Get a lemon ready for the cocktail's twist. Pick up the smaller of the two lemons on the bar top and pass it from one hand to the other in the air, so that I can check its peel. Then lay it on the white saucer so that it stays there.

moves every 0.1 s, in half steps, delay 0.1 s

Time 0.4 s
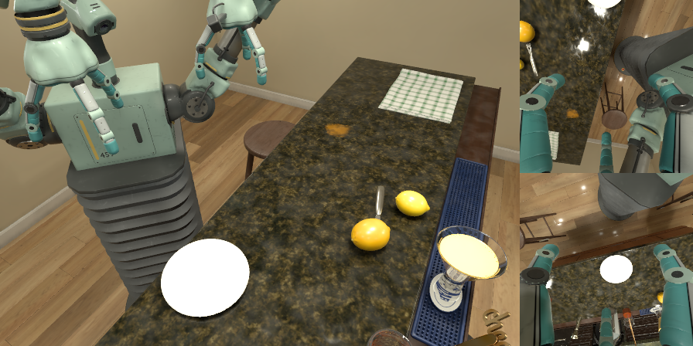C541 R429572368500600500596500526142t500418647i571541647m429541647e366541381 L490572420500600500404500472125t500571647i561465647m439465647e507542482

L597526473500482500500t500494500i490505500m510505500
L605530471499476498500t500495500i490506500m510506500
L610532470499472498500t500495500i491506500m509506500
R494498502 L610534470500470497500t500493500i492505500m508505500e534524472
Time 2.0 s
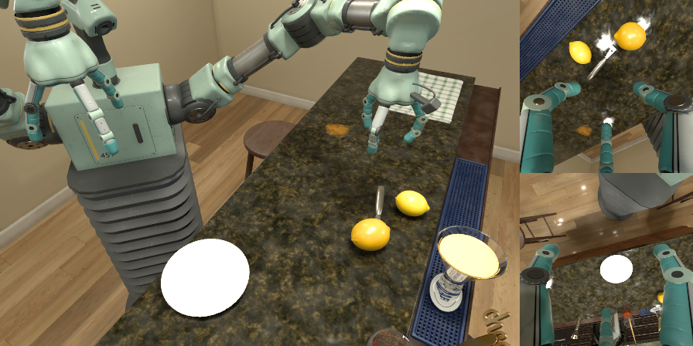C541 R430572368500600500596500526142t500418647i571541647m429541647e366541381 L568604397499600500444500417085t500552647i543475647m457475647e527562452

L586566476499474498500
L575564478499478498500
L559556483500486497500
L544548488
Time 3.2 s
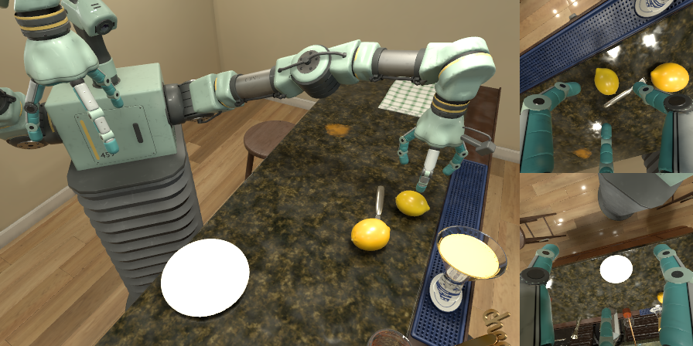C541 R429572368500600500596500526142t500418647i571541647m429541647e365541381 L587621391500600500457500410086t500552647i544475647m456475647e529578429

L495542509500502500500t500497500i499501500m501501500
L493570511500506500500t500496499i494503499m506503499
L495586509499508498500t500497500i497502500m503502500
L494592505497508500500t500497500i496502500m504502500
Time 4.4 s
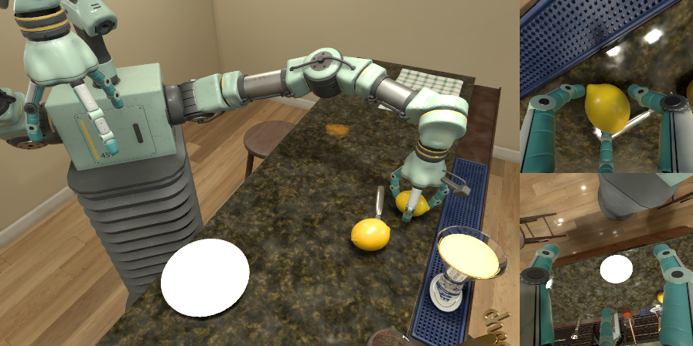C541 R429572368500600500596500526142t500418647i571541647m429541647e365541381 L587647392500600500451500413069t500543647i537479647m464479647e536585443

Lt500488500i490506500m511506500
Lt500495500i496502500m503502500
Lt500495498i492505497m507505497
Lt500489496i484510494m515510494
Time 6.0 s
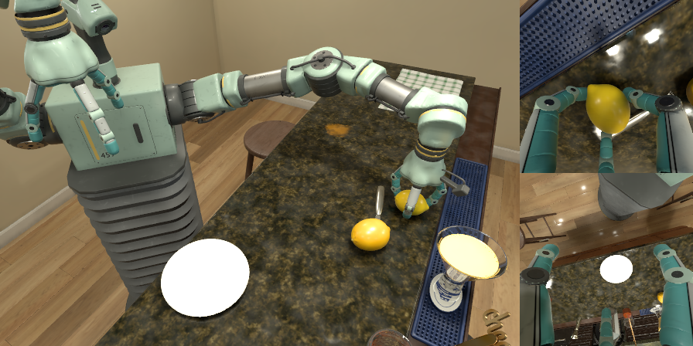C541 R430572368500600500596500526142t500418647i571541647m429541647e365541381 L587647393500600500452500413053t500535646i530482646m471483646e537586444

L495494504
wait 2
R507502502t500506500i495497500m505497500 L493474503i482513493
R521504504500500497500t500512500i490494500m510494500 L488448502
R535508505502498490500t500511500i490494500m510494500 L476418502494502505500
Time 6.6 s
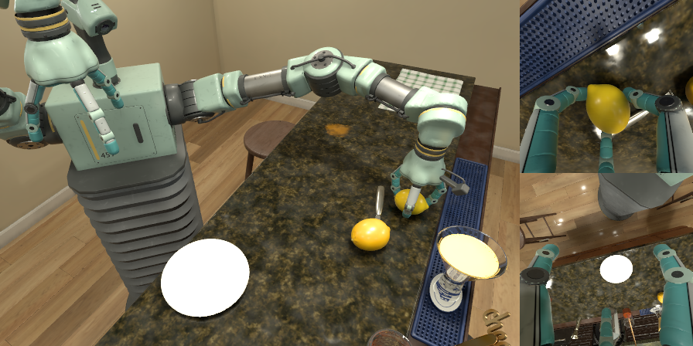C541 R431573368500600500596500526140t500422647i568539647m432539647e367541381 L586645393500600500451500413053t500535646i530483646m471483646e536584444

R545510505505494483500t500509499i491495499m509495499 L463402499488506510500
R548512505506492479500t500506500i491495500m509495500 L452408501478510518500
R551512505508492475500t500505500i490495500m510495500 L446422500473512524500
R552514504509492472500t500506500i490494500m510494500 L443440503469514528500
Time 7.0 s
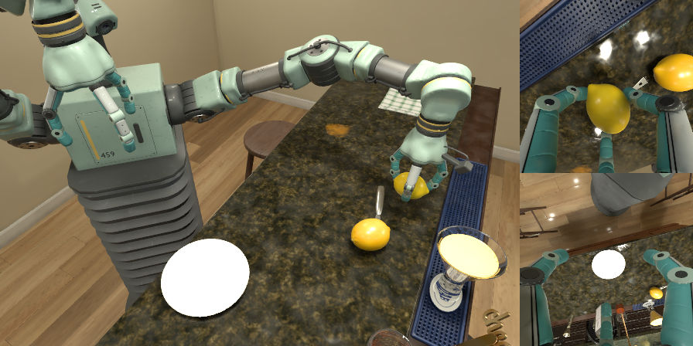C541 R439575368509600503595490530113t500434647i555532647m445532647e370545377 L580629392493599491448489415053t500535646i530483646m471483646e535578449

R555516504507492471500t500507500i490494500m510494500 L439448501467514529500
R555516504507492471500t500508500i496498500m504498500 L435454499467514529500
R552516507507490471500t500508500i496498500m504498500 L433460500467514529500e514526546
R552516507509490472500t500508500 L430464500467514529500e517538546
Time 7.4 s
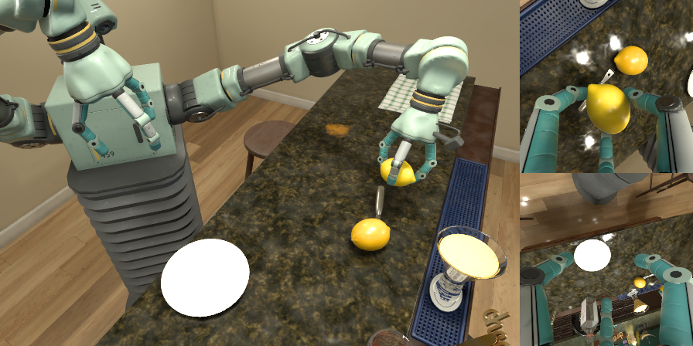C541 R450578369526596509590473533093t500442647i546527647m454527647e372552370 L570620391474593473446463425053t500535646i530483646m471483646e537579458

R551516505509490472500t500499500i495497500m505497500 L428468500467514529500i482512493m517512493
R552516507509492472500t500507500i484490498m516490498 L426470498467514529500
R552518507509492470500t500503500i500499500m500499500 L426474498467514529500
R552520510509492470500t500511499i492495499m508495499 L425476496467514529500
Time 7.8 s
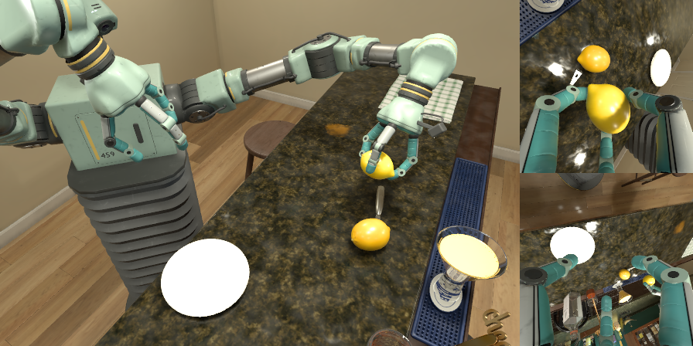C541 R461581370540590516582456537075t500448647i537521646m463521646e374561364 L557615390456579458448440439053t500535646i530483646m471483646e539588468

R552520510509490470500t500500499i508505501m492505501 L423478498467514529500
R552518510509490472500t500498500 L423480498467514529500
R550520511509490472500i507504500m493504500 L423484498467514529500
R550522511509492472500 L425488496467514529500
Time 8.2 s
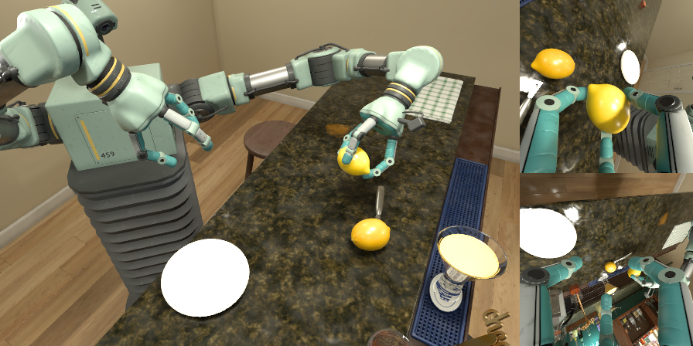C541 R471585371554581524571441538081t500450646i542524647m458524647e377571359 L544611388439561449456421458053t500535646i530483646m471483646e541599475

R550524511510492471500 L425488496467514529500
R548524512509492472500 L422490496467514529500
R547524513509492472500 L422490496467514529500
R544524516507492474500 L422492496467514529500
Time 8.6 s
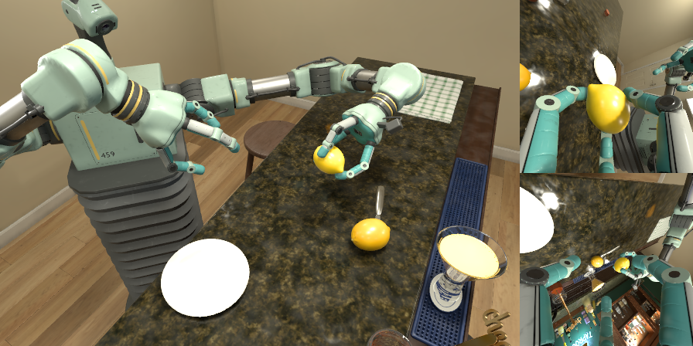C541 R481589373566569531558428538085t500449647i544525646m456525646e380582355 L530609387426538445469407479053t500535646i530483646m471483646e542610479

R543524514507492477500 L422492496469514528500
R539524517505494481500 L422494496472512525500
R537524517503496487500 L424494495474512521500
R528520516 L432494496481508515500
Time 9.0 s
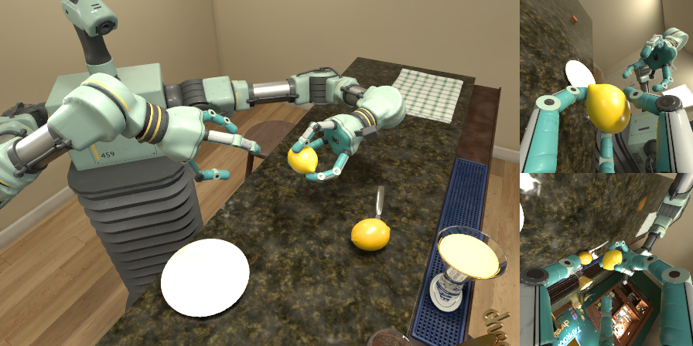C541 R490593376573558537546419537085t500449647i544525646m456525646e384592353 L516608386417514446484401499053t500535646i530483646m471483646e541616482

R520514512 L443494497489504509500
R510508510 L463494502
hold
L493496503
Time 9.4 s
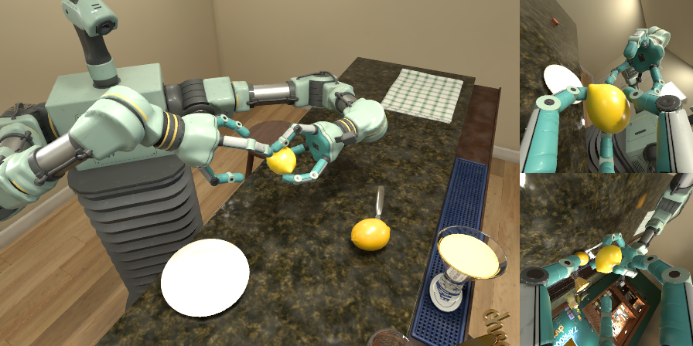C541 R494596378573557537545419537085t500449647i544525646m456525646e387593354 L508607385415506448490401506053t500535646i530483646m471483646e541618483

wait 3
Li482513493m516513493
R493494503 L497498503
R491494505
hold
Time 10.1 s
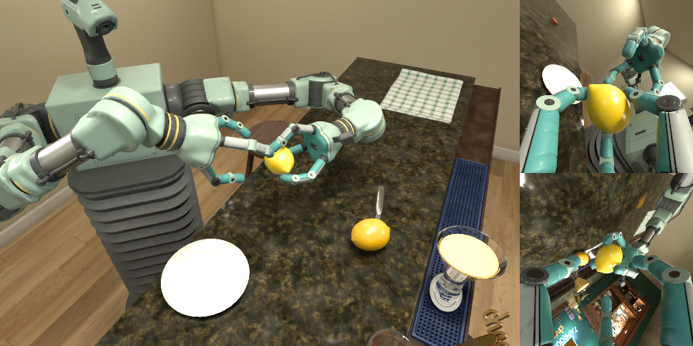C541 R494596378573557537545419537085t500449647i544525646m456525646e387593354 L508607385415506448490401506053t500536646i530483646m471484646e541618483

hold
hold
R510504510
R525514515i499500500m501500500
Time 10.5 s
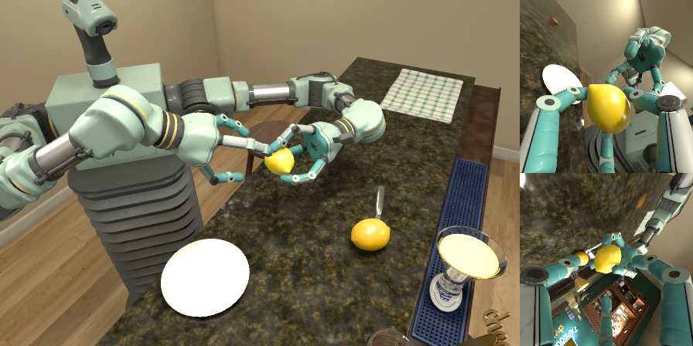C541 R494596378573557537545419537085t500449647i544525646m456525646e387593354 L508607385415506448490401506053t500536646i530483646m471484646e541618483

R543526524t500505500i494497500m506497500
R552532530t500503500i497498500m503498500
R551534531t500504500i496497500m504497500
R545530527t500509499i489494499m511494499
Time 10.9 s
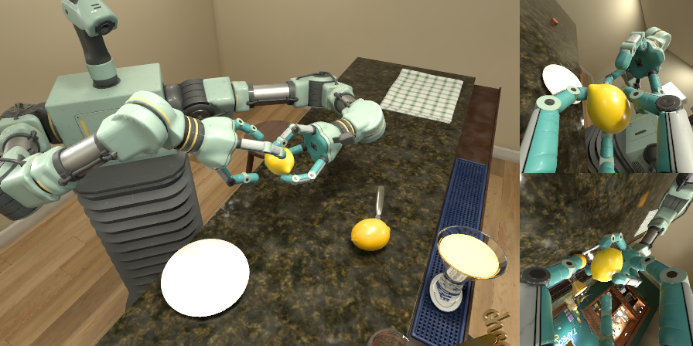C541 R503602383573557537545419537077t500453647i540523646m460523646e395595358 L508607385415506448490401506053t500536646i530483646m471484646e541618483

R533524522500500497500t500502500i498499500m502499500 Lt500484495i484513493m517511494
R524518517t500508499i490495499m510495499
R512510511t500499500i503502500m497502500
hold
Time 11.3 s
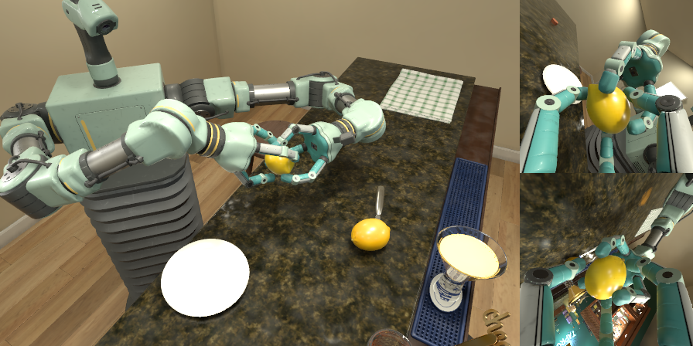C541 R509606386574556538544418537062t500460646i533519646m467519646e399598360 L508607385415506448490401506053t500536646i530484646m471484646e541618483

Ri505503501
Rt500504501i497498501m504498501
Rt500511500i490494500m510494500
Rt500512500m510494500
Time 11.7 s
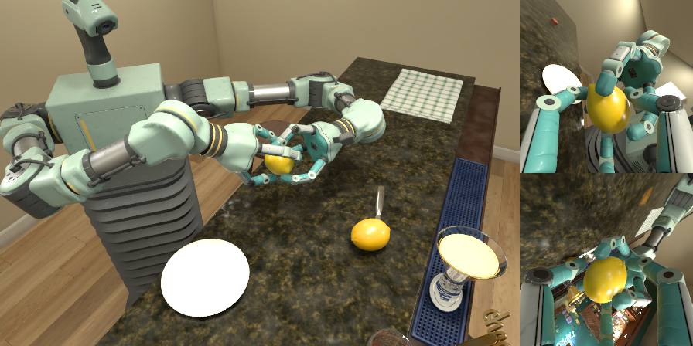C541 R509606386574556537544418537060t500462647i533520647m467519647e399598361 L508607385415506448490401506053t500536646i530484646m471484646e541618483

Rt500502500i498499500m501499500
Rt500505498i492495497m507496497
Rt500511496i484490494m515491494
Rt500516494i479487491m520488491
Ri480488492m519489493 Lm515512494
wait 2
Rt500514496 Lt500492498i491506497m508506497
Lt500499500i500500501m501500500
Lt500501500i501499500m499499500
Lt500502500i502499500m498499500
Lt500503500i503499500m497499500
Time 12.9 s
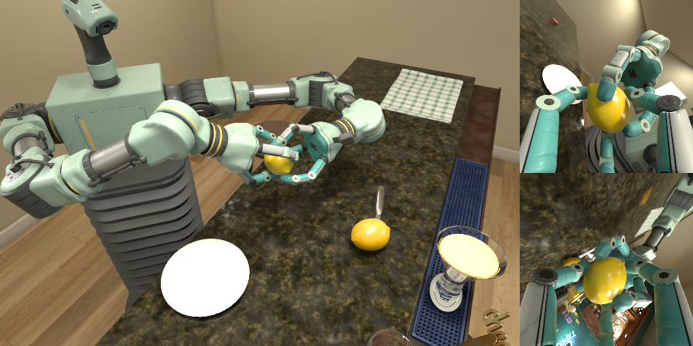C541 R509606386574556537544418537053t500465646i530518646m471517646e399598361 L508607385415506448489401506058t500539646i532482646m469482646e541618483

Lt500503500i503499500m497499500
Lm498499500
Lt500501500i502498500m497498500
hold
Li501498500m498498500
L505496509t500507500i507495500m492495500
L524494520t500510500i509494500m491494500
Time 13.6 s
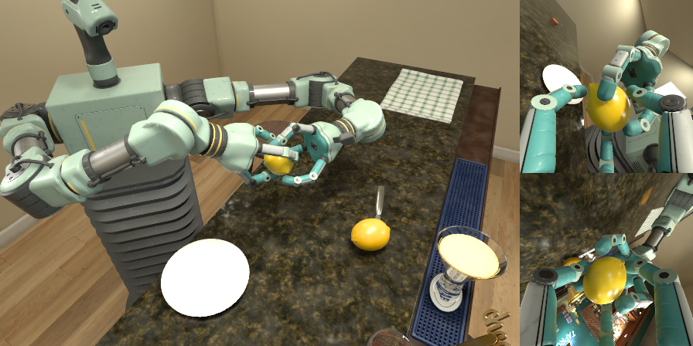C541 R509606386574556537544418537053t500465646i530518646m471517646e399598361 L508607385415506448490401506068t500542647i537479646m464479646e541618483

R488498494498500501500 L548492533
R472500481498502504500 L569492547
R454504463493504511500t500515495i482488493m517489494 L580492554e498502510
R438506450486504521500 L577492554
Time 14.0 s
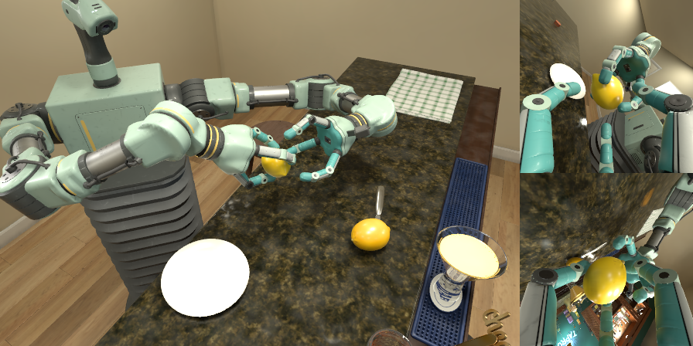C541 R506607382573559536546420538053t500465646i530518646m471517646e396597359 L520606392415506448490401506085t500551646i544475646m457475646e540621485

R429512441480506529500 L565492545500502500500
R426518437479506535500e476452499 L550492537
R428524437478508536500 L534492526
R430530436476508537500
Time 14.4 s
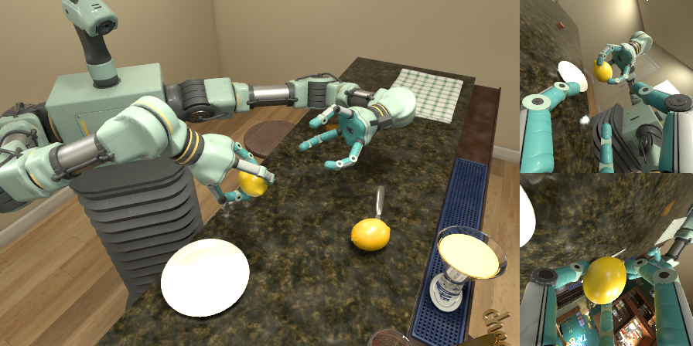C541 R493611371561575525562435544053t500465646i530517646m471517646e390589357 L530606398415505448490401506086t500551646i544475646m456475646e540620485

R431536440476508537500
R432542439476508537500
R435548442476508537500
R440554445476506537500
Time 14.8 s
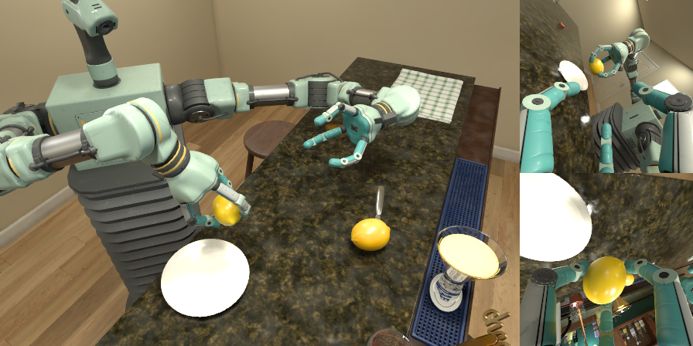C541 R481619359543590510576458549053t500465646i530517646m471517646e387582358 L531605399415506448490401506086t500551646i544475646m456475646e540620485

R445562452475506536500
R453570458476506535500
R462574466480506529500
R472576479486504521500
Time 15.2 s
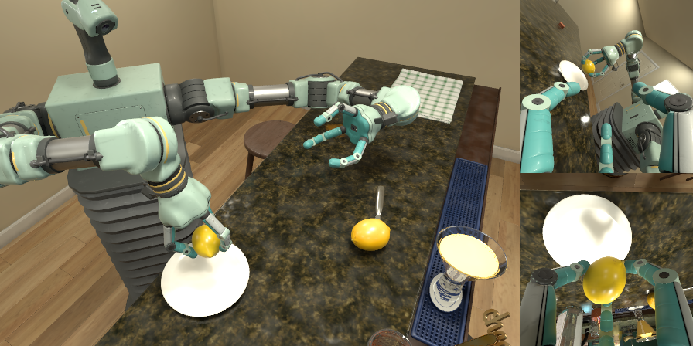C541 R472632350523597496585482550053t500465646i530517646m471517646e388581359 L531606399415506448490401506086t500551646i544475646m456475646e540620485

R483568488
R489556496
R493540501
R494526502
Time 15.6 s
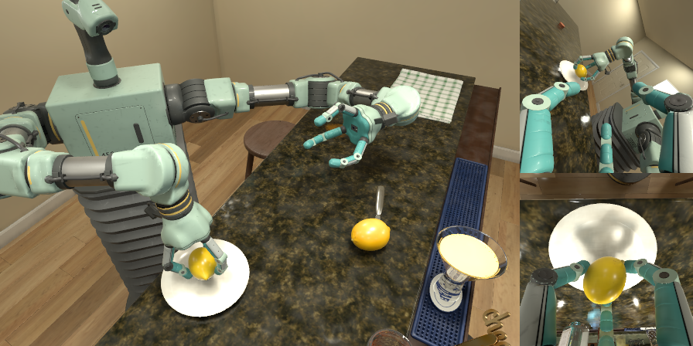C541 R470643348518598493586488550053t500465646i530517646m471517646e388586357 L531606399415506448490401506086t500551646i544475646m456475646e540620485

R497514503
R497506503
Rt500516495i482487494m516488494
hold
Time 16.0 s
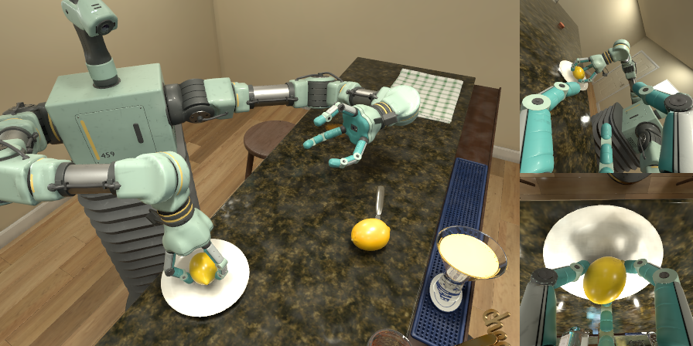C541 R470646348518598493586488550053t500465646i530517646m471517646e388587357 L531605399415506448490401506086t500551646i544475646m456475646e540620485

hold
Rt500508498i491494498m508494498
Rt500501500i500500499m501500500
Rt500499500i501501500m499501500
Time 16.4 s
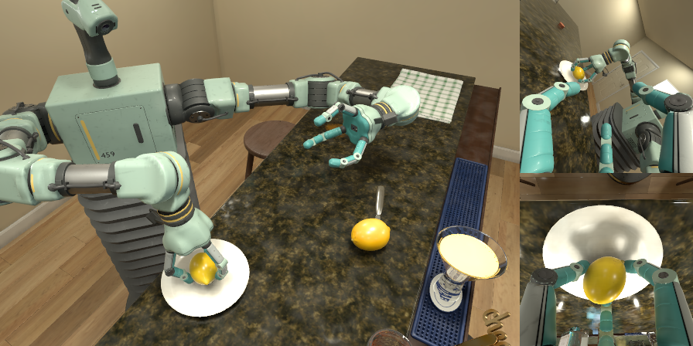C541 R470645348518598493586488550055t500464646i531518646m470517646e388587357 L531605399415506448490401506086t500551646i544475646m456475646e540620485

Rt500498500i502501500m498501500
Rt500497500i503501500m497501500
Rt500497500i503501500m498501500
hold
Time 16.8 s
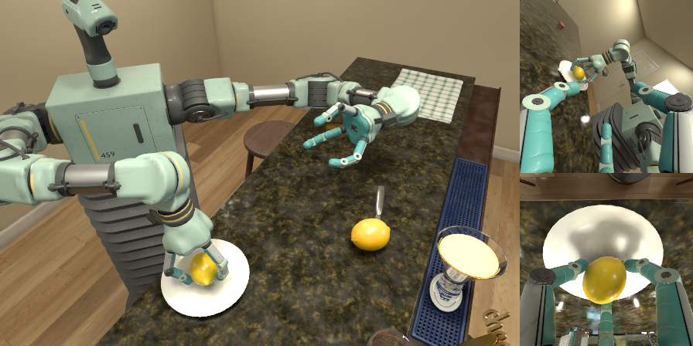C541 R470645348518598493586488550062t500460647i534519646m467519646e388587357 L531606399415506448490401506086t500551646i544475646m456475646e540620485

Rm498501500
Ri501501500m498501500
Rt500499500m498501500
R495488504t500492500i507504500m492505500
R493472503t500490500i509505500m490506500
R489448506
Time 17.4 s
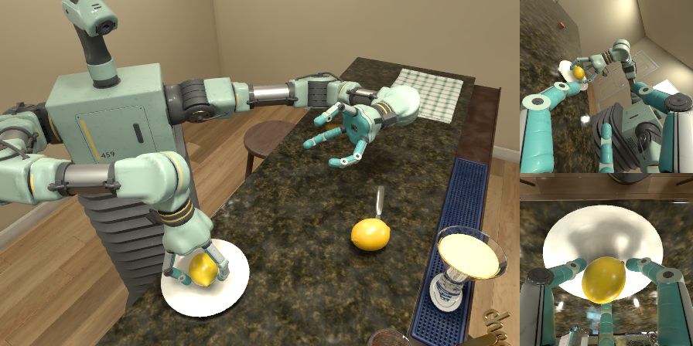C541 R470645348518598493586488550072t500455647i538522646m462522646e388586357 L531606399415506448490401506086t500551646i544475646m456475646e540620485

R485428507
R482412509
R480404511
R482406509
